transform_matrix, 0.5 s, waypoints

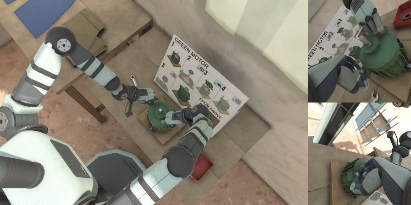R 490 -74 119, -3 4 -100, -64 77 5, 11, tips 14 23 90, 14 56 92, 5 36 62, -8 34 55. L 487 75 120, 2 -2 -100, -92 40 -2, 11, tips 15 -22 90, 15 -56 91, 5 -37 62, -8 -34 55. Base. Camera 318 -271 1136, 17 30 -94, 75 -66 -8
right matrix: -0.770 -0.637 -0.030 0.490 -0.638 0.769 0.041 -0.074 -0.003 0.050 -0.999 0.119; gripper: 0.011; thumb: 0.014 0.023 0.090; index: 0.014 0.056 0.092; middle: 0.005 0.036 0.062; ring: -0.008 0.034 0.055
left matrix: -0.399 -0.917 0.018 0.487 -0.917 0.398 -0.021 0.075 0.012 -0.025 -1.000 0.120; gripper: 0.011; thumb: 0.015 -0.022 0.090; index: 0.015 -0.056 0.091; middle: 0.005 -0.037 0.062; ring: -0.008 -0.034 0.055
base: 0.000 0.000 0.000

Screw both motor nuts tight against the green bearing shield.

right matrix: -0.248 -0.967 -0.055 0.488 -0.969 0.248 0.008 -0.075 0.006 0.055 -0.998 0.117; gripper: 0.003; thumb: 0.014 0.027 0.090; index: 0.016 0.049 0.092; middle: 0.005 0.037 0.062
left matrix: 0.328 -0.945 0.023 0.488 -0.945 -0.327 0.017 0.074 -0.008 -0.027 -1.000 0.120; gripper: 0.003; thumb: 0.015 -0.027 0.090; index: 0.015 -0.049 0.092
base: 0.000 0.000 -0.001
